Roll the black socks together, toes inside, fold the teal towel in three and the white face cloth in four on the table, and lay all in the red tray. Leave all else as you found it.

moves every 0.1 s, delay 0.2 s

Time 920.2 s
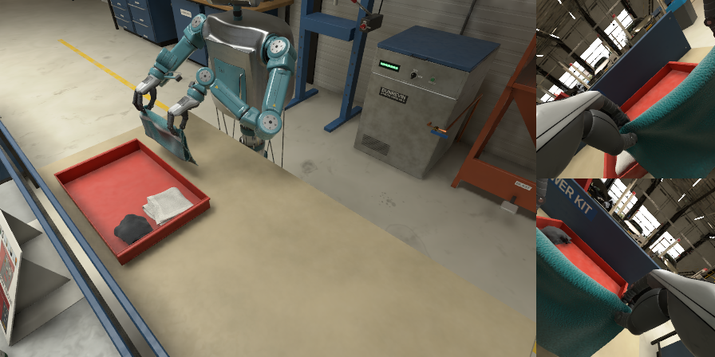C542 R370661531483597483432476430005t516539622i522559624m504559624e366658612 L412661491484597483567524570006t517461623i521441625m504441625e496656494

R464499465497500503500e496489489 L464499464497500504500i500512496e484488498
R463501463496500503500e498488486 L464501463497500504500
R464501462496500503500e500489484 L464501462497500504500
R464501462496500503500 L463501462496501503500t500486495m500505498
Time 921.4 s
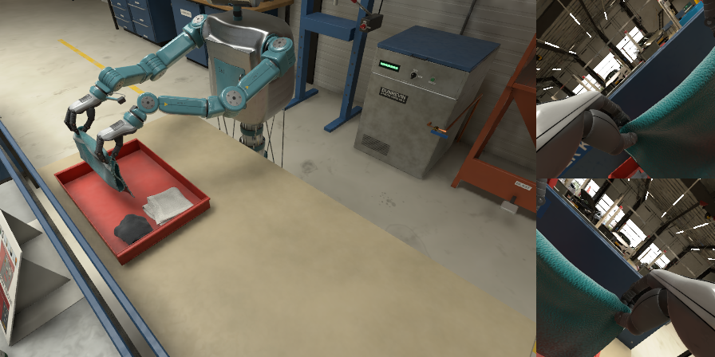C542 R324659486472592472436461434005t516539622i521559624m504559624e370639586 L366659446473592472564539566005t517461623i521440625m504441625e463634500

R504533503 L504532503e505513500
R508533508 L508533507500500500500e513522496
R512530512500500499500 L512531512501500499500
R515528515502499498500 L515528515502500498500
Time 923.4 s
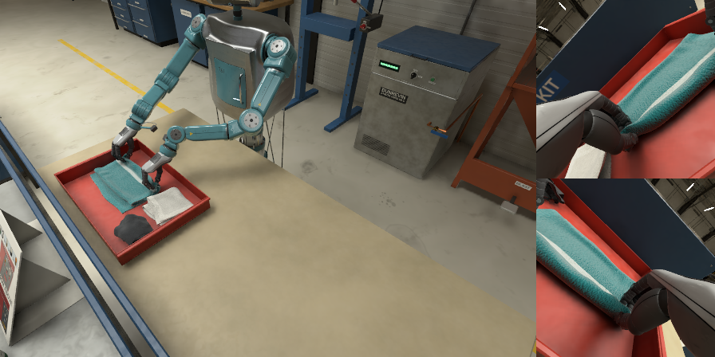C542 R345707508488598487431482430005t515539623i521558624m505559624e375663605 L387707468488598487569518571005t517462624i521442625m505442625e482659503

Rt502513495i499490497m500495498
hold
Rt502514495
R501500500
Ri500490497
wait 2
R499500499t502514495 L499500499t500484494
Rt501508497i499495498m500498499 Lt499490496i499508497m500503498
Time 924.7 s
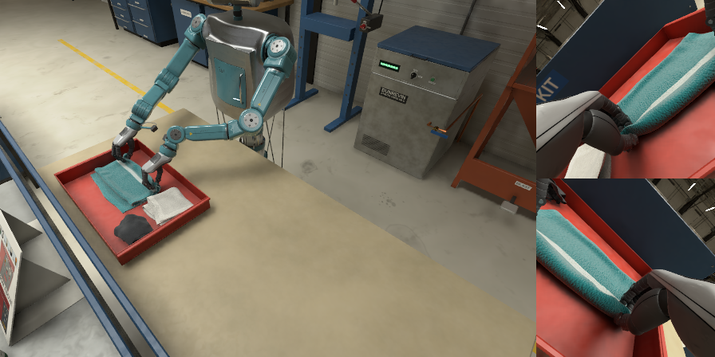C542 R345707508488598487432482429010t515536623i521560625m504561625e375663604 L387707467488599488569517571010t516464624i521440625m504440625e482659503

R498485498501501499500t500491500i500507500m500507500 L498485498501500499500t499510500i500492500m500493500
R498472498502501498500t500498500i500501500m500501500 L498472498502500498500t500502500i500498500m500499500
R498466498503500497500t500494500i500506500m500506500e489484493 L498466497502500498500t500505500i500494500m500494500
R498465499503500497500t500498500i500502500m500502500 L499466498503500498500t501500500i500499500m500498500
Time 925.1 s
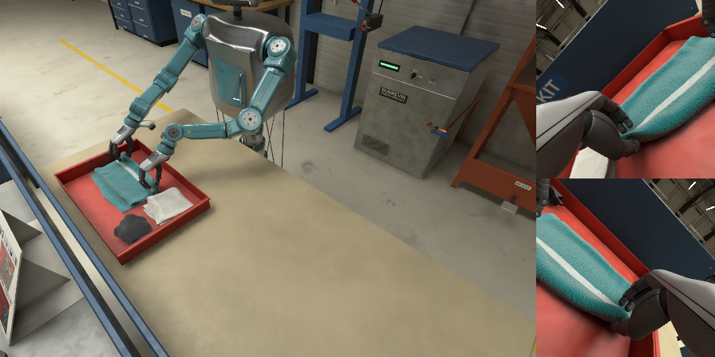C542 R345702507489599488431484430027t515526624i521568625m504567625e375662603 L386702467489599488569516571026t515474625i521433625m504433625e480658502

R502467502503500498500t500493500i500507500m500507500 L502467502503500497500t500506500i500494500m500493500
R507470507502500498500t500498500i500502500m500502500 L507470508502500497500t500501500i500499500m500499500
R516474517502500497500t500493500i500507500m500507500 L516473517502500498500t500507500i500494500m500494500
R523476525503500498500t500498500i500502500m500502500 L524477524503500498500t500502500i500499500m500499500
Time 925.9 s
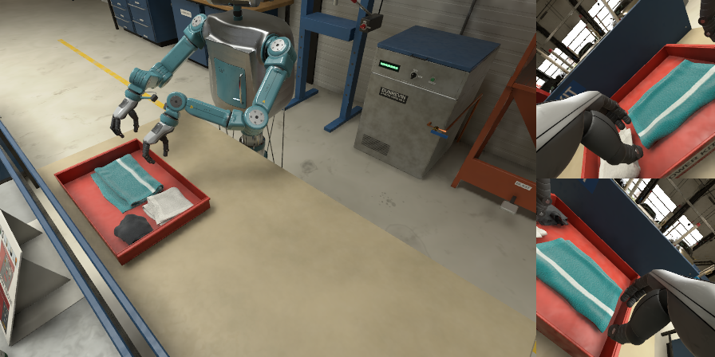C542 R354679516495600495430493429045t515517624i521577625m504577625e368657605 L395679476495600495570507572041t515481625i521425625m504425625e485652496

R531480532503500497500t500493500i500507500m500506500 L531480532503500497500t500507500i500493500m500494500
R529482529503500497500t500489500i500511500m500510500 L529481529502500497500t501511500i500490500m500490500
R518489518t500485500i500515500m500515500 L518489518t501516500i500485500m500485500
Rt501486500i500514500m500514500 L506497507501500499500t500516500i500484500m500483500
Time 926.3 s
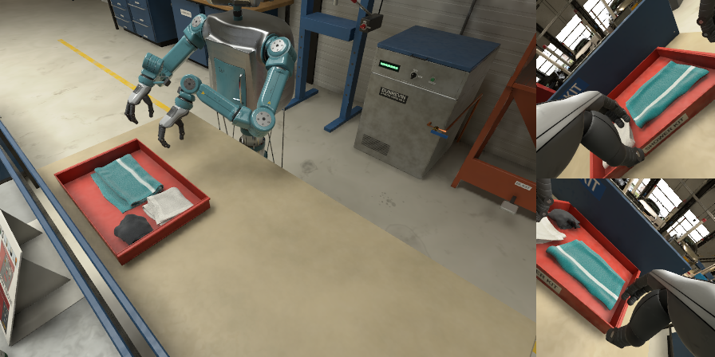C542 R369669532499600498430498428058t515511624i521583626m504583625e367657610 L410669491499600499570502571053t515487625i521419626m504419626e492653494

R501500500i500508500
hold
R500500500t500499500
hold
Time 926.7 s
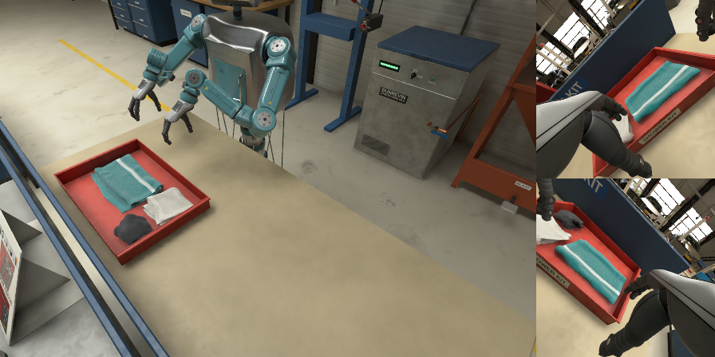C542 R372667535500600500430500428089t515495624i521599626m504599626e367658610 L413667494500600500570500572089t515505625i521401626m504401626e492653493

hold
hold
hold
hold
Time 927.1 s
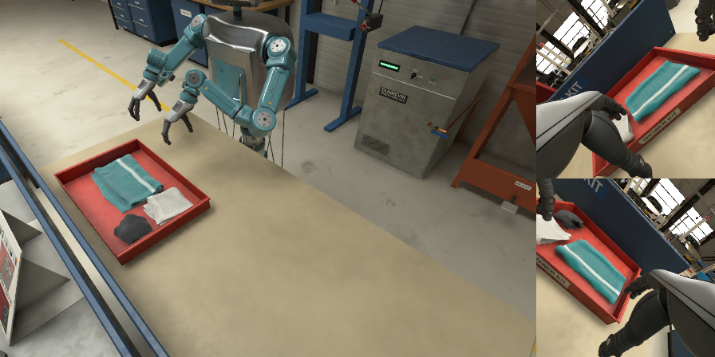C542 R372667535500600500430500428090t515494624i521599626m504599625e367658610 L413667494500600500570500572090t515505625i521401626m504400626e492653493

hold
hold
hold
hold
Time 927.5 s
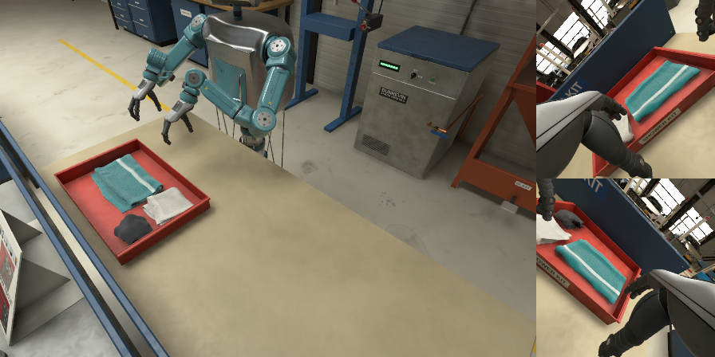C542 R372667535500600500430500428090t515494624i521599626m504599625e367658610 L413667494500600500570500572090t515505625i521401626m504400626e492653494

done
